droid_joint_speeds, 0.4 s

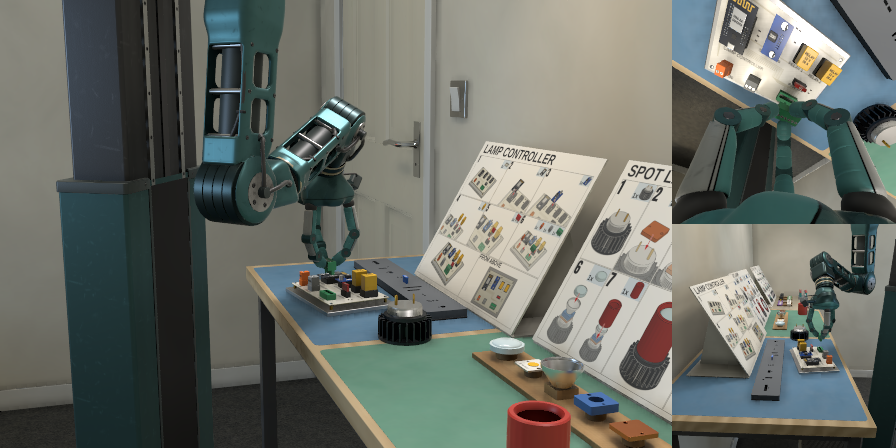R joints -73 -16 131 33 -91 128, 95 240 89, 2 1 -100, 67 -75 1, 15, tips 0 -16 151, 14 8 152, -14 8 152. Torso joints 744. Base. Camera 508 -1041 378, -29 94 -17, 96 29 -1

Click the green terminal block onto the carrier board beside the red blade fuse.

[0.01, 0.01, -0.01, 0.01, -0.03, 0.01, 1.00, 0.000, 0.000, 0.000, 0.000, 0.000, 0.000, 0.000, 0.000, 0.000, 0.000, 0.000, 0.000, 0.000]
